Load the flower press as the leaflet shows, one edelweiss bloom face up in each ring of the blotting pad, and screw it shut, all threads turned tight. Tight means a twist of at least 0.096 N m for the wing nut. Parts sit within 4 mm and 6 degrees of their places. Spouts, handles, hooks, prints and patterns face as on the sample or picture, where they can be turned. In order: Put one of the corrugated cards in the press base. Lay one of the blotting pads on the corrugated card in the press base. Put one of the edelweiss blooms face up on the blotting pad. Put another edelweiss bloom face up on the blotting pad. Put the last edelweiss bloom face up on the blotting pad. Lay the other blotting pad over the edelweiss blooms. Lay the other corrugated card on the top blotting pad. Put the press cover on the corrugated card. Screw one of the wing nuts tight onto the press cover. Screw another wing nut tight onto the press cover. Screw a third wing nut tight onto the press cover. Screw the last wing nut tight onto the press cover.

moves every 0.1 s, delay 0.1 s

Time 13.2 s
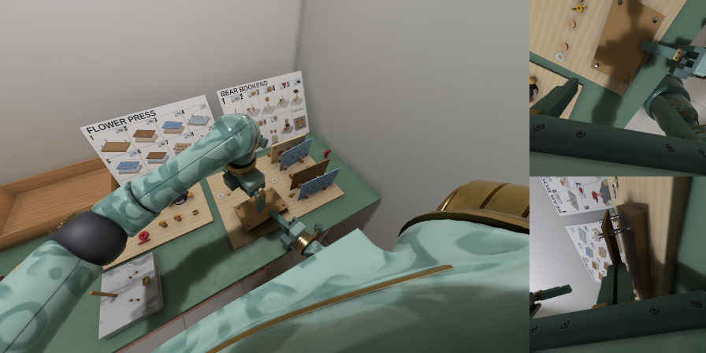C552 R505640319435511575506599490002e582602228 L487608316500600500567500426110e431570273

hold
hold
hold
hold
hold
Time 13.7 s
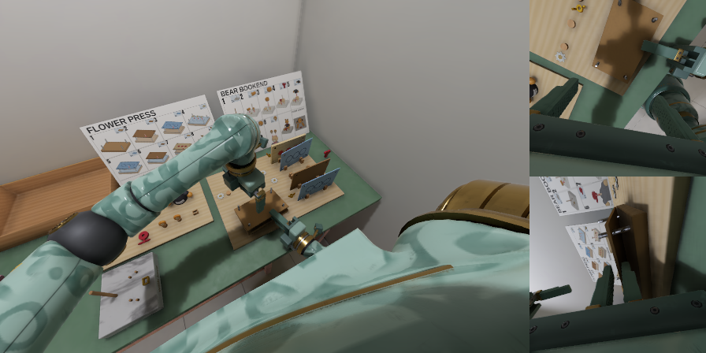C552 R505640319435511575506599490013e582602228 L487608316500600500567500426110e431570273

R500499500500500501510
hold
hold
hold
R502500497500498499500
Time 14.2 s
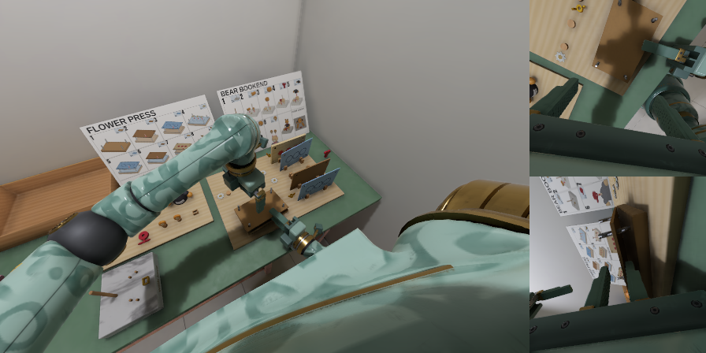C552 R505640319435511576505599490023e582602228 L487608316500600500567500426110e431570273

R505499493500495499500
R507499488500493500500
R509499486500492501500
R509498486500492500500
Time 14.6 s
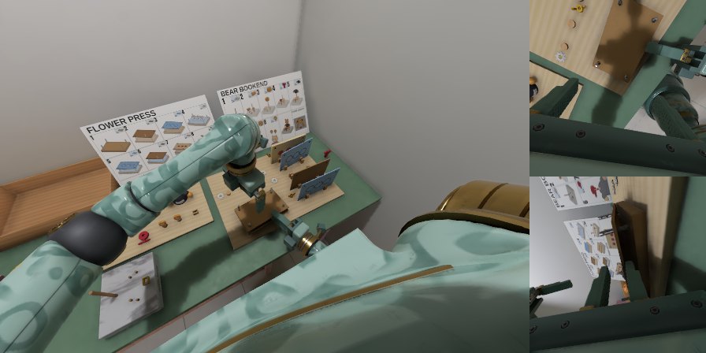C552 R508640316430511570506599490023e591599231 L487608316500600500567500426110e431570273

R508498487500492500500
R506493492500494500500
R503484500498497498500
R503477511494500495500
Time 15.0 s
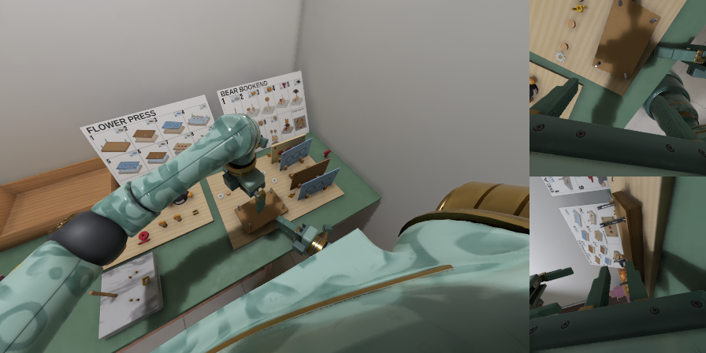C552 R511638311423512563508599490023e599594234 L487608316500600500567500426110e431570273

R506472524489501491500
R510471534485500488500
R512474539483500486500e529484558
R513478542483501485500e522481568
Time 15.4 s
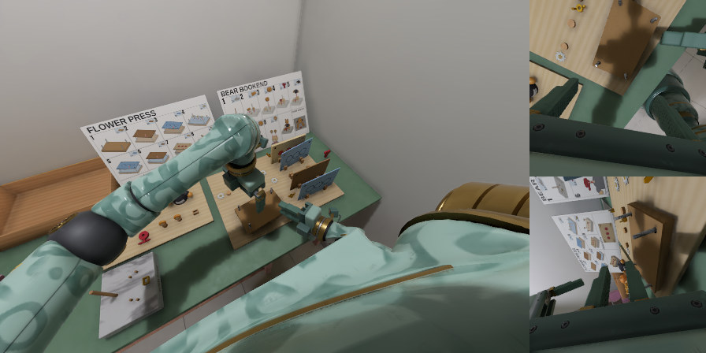C552 R514626323426534559522594473023e611588252 L487608316500600500567500426110e431570273

R513481542483501485500e518473577
R514484543482501485500e512464581
R515485544482502484500e505456579
R516488544482502484500e495458567
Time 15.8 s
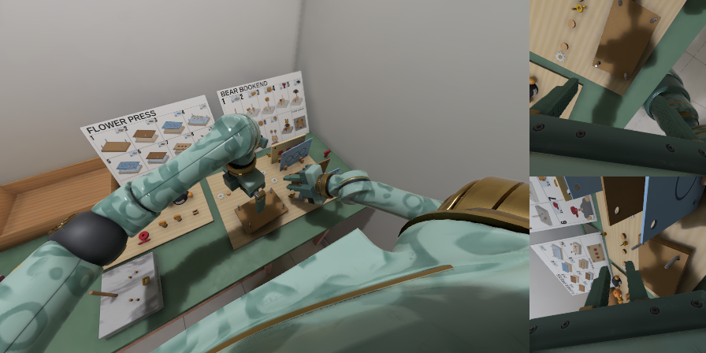C552 R519618341438564546540576449023e617573286 L487608316500600500567500426110e431570273

R517489544482502484500e486472553
R517489544482503485500e477492542
R516490544482502486500e468505538
R515492544482502486500
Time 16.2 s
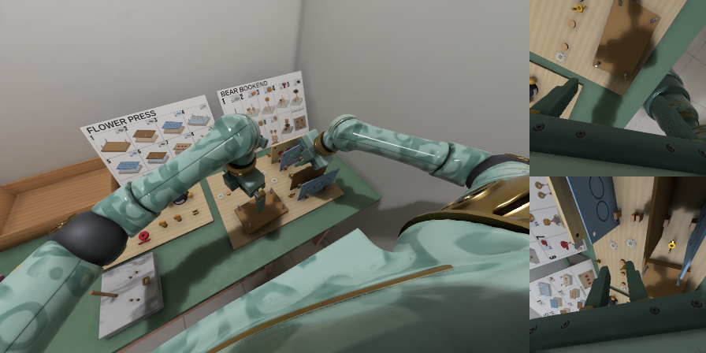C552 R527614361457586527553548430023e607567306 L487608316500600500567500426110e431570273

R515495544482502485500
R514499543483502485500
R514504542483502486500
R512510534486502489500
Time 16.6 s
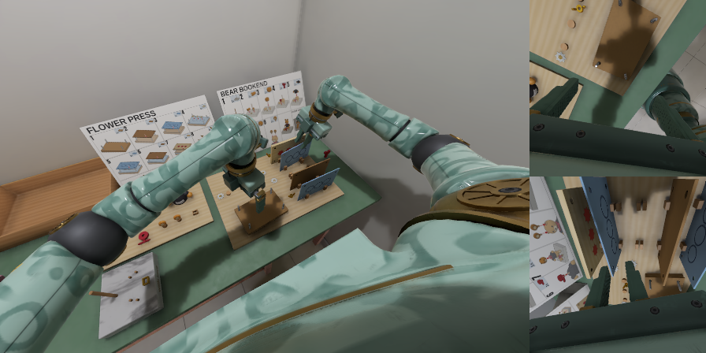C552 R534614380477597502558515420023e586567323 L487608316500600500567500426110e431570273

R507514521492501492500
R504513510497501495500
R502507503
hold
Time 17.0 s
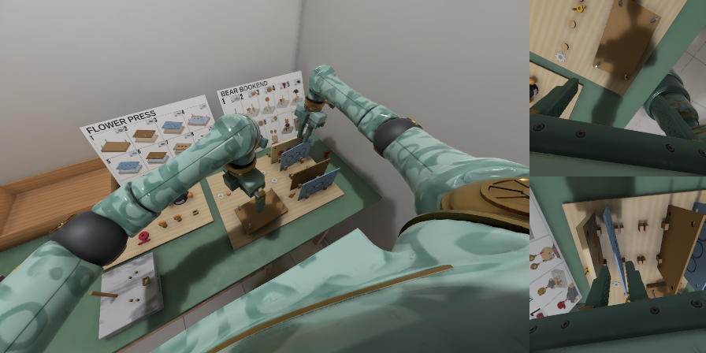C552 R537619389487599490558499418023e574566328 L487608316500600500567500426110e431570273

hold
hold
R500510500
R500519500
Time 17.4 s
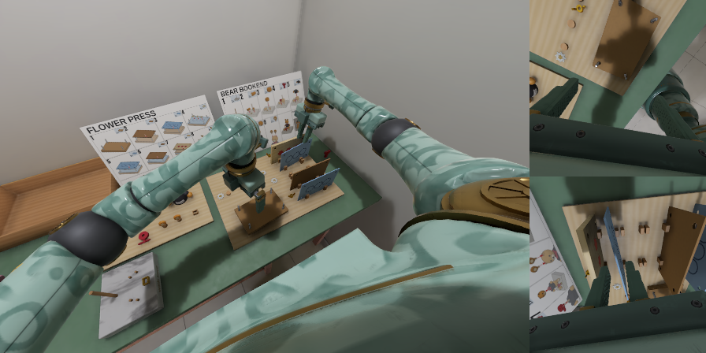C552 R537619389487599491557500418023e574567328 L487608316500600500567500426110e431570273

R499520500
R499517500
R499511500
R500505500
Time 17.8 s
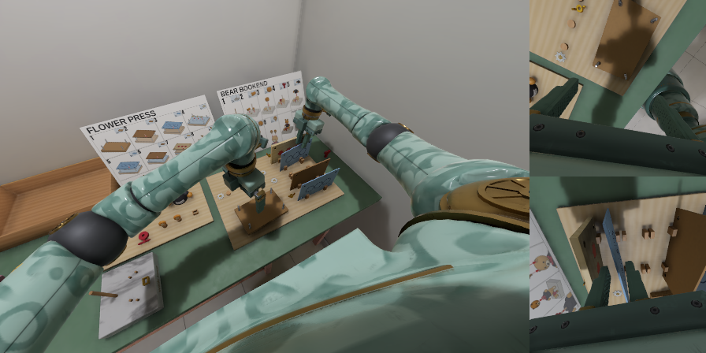C552 R537628389487599491557500418023e572569327 L487608316500600500567500426110e431570273

hold
R500500499500500500477
hold
hold
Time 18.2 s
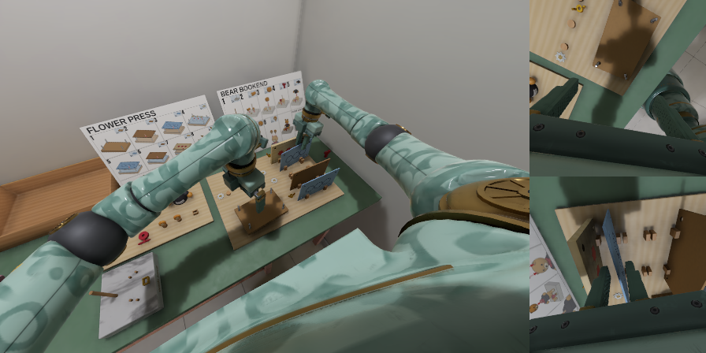C552 R537629389487599491557500418002e572570327 L487608316500600500567500426110e431570273

hold
R500497500
R500487500
R499475499501500501500
R495466490506499504500
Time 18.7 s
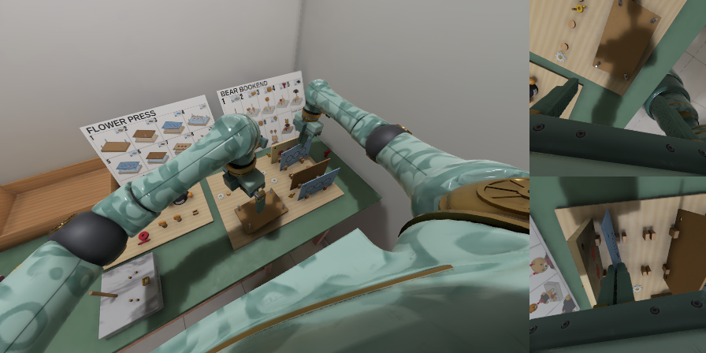C552 R537626389488599491558500418001e574568327 L487608316500600500567500426110e431570273

R489464478511499508500
R485475466516499512500
R481487458519498514500
R479494456519498515500
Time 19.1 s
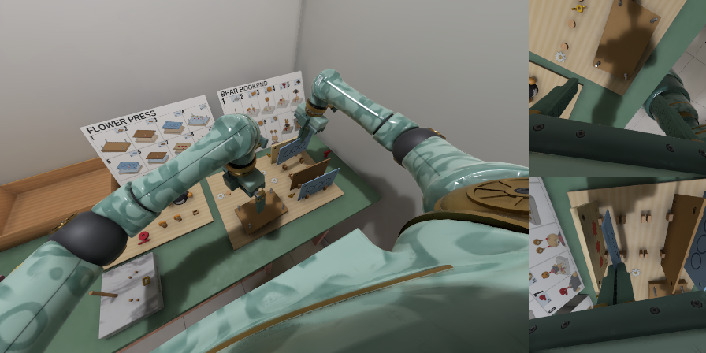C552 R532614379476596510557523421001e595569316 L487608316500600500567500426110e431570273

R478497455520499516500
R478500456520499515500e536499464
R477502455520499515500e527504465
R476504456519499515500e518515462
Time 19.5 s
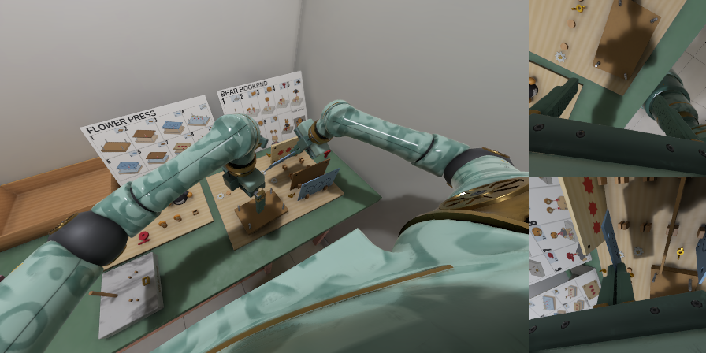C552 R523613360456582538549557434001e611569300 L487608316500600500567500426110e431570273

R476506456519499516500e509532452
R478509457520500515500e499547437
R479511457520502515500
R479513458520503515500
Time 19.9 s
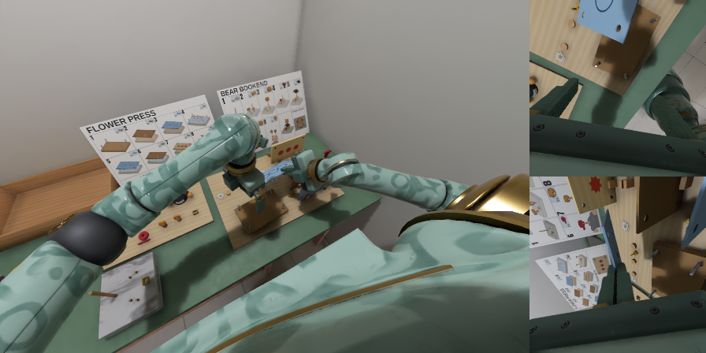C552 R513616341440555558533583455001e610587274 L487608316500600500567500426110e431570273

R481516460520503514500
R484522462520503513500
R487526465518503512500
R493526475513502508500
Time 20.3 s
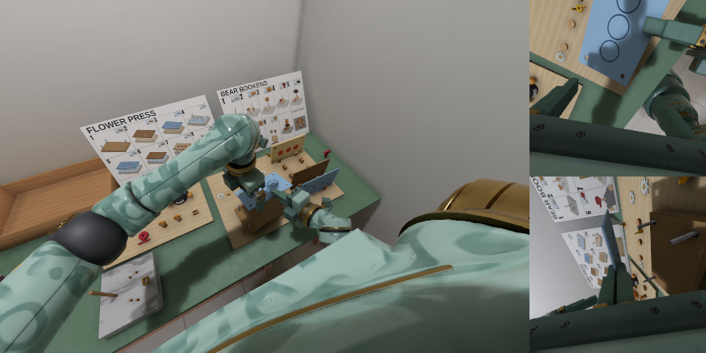C552 R506624324436523573512597480001e590600231 L487608316500600500567500426110e431570273

R499523486507501505500
R502514496
R502504500501500501500
hold
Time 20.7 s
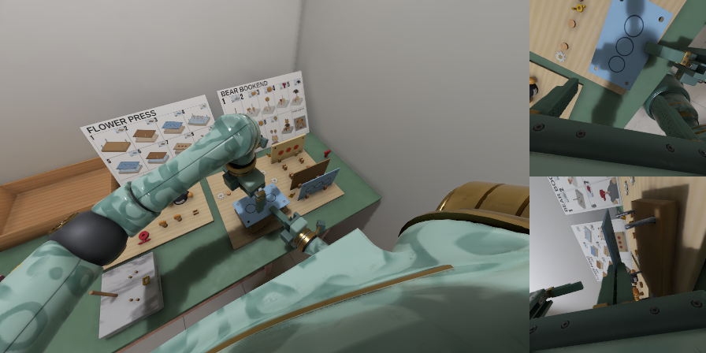C552 R505633319436512576506599490001e578600221 L487608316500600500567500426110e431570273

hold
R499499500
hold
hold
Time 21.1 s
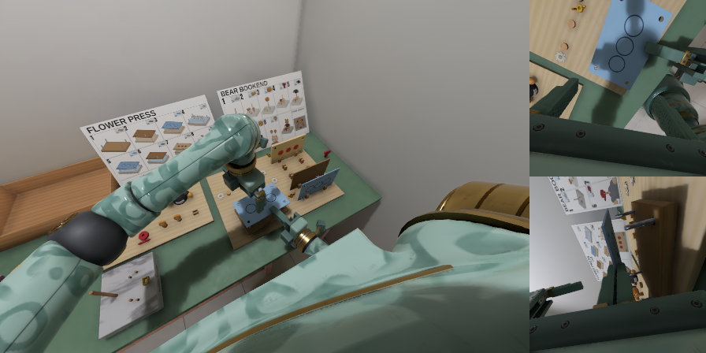C552 R505632319436511576506599490001e578600221 L487608316500600500567500426110e431570273

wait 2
R499504502500499500500
R499508503499499500500
R500510502
R500509501
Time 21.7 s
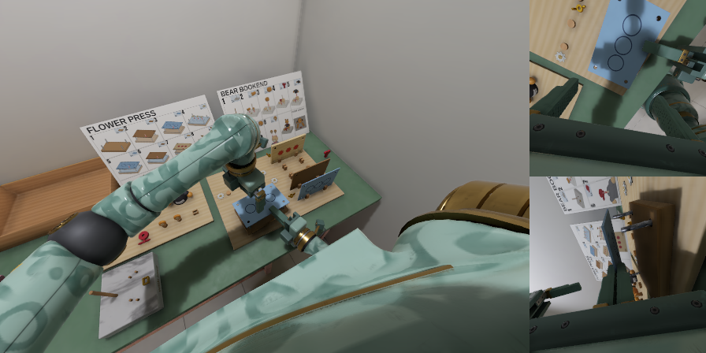C552 R505635320435512575506599489001e578601223 L487608316500600500567500426110e431570273

R500509500
R500508500
R500508500
R500507500
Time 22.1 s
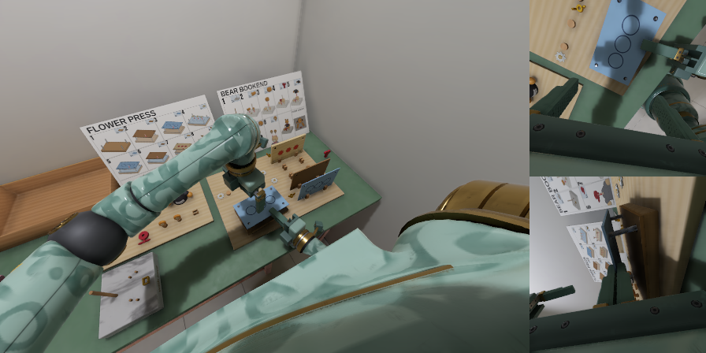C552 R505639320435512575506599489001e576602223 L487608316500600500567500426110e431570273

R500505499
hold
R500500500
hold
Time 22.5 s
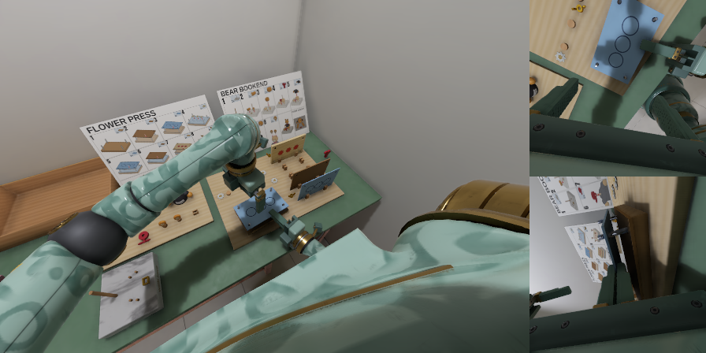C552 R505640320435512575506599489001e575603223 L487608316500600500567500426110e431570273

R500499500500500500513
hold
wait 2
R500500499
R503500495500497500500
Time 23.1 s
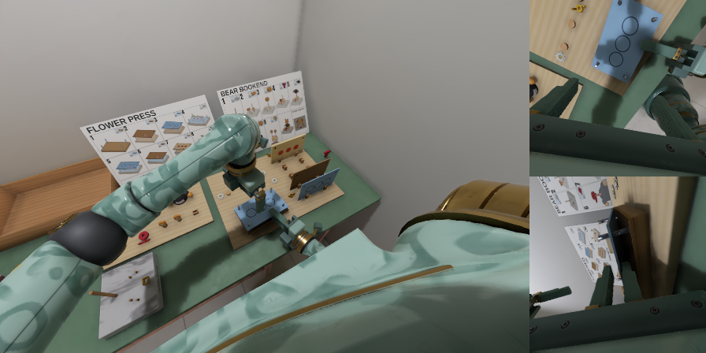C552 R505640320435512575506599489014e575603223 L487608316500600500567500426110e431570273

R506499490500494500500
R508498487500492500500
R509498486500491500500 L499499499500501500500
R509499486500492500500 L491499494
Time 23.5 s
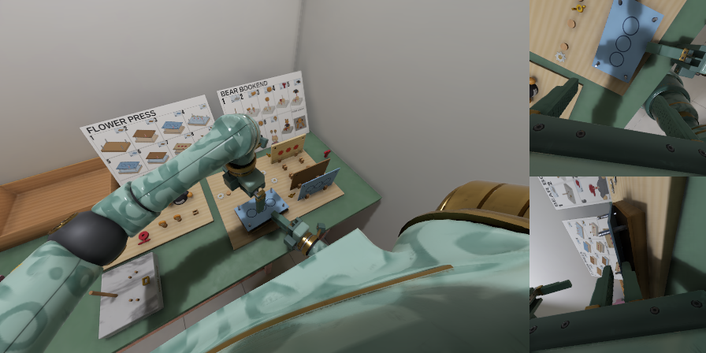C552 R507640316428512569507599490014e584600225 L487608316500600500567500426110e430570273

R507497489500493500500 L481498489500502500500
R504488497499496499500 L469497483500503500500
R502480506497499497528 L462497477500504500500
R500475517492501493500 L458497474499505500500e457501479
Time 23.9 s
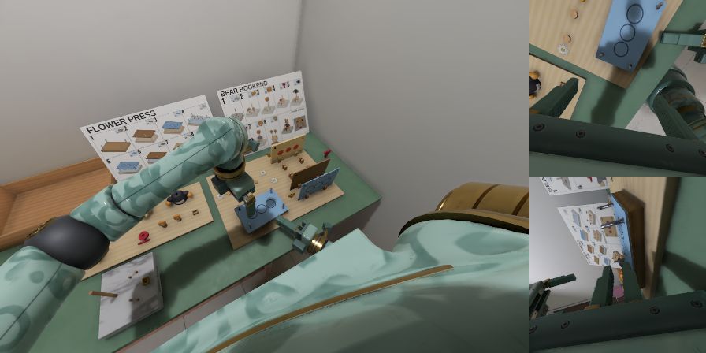C552 R510636313423514563509599489014e594596229 L477607310500600501564501423110e416570269

R500473526487502489500 L457496474499505500500e459501476
R500480530484503487500e545478592 L457496475499504500500e460500474
R501490530483504485500 L457497475499504500500e461498472
R501497528483504483500 L457497474499505500500e464498469
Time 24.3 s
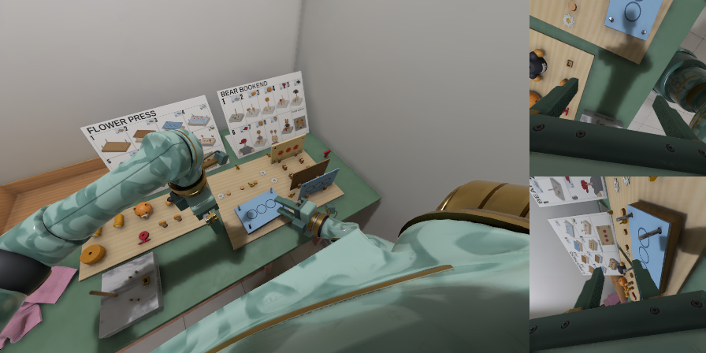C552 R510627324429539559524592469042e612587264 L458605299501600501559500419110e398570257

R501501527483504483500 L460496475499504501500e469498469
R502504528483505483500 L469497480499503501500
R502506528483505483500 L479498487499502500500
R500507527482505484500 L489499494
